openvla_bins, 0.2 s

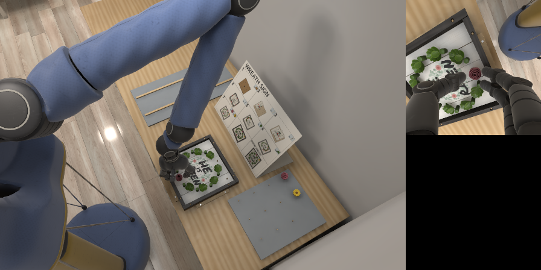R -99 165 1196, 8 50 87, -100 0 9, 30, tips 0 -27 177, 15 26 178, -15 25 178. Base. Camera 1187, -2 -50 -87

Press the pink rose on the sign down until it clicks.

125 128 128 128 126 129 49 128 128 128 128 128 128 128 128 128 128 128 128
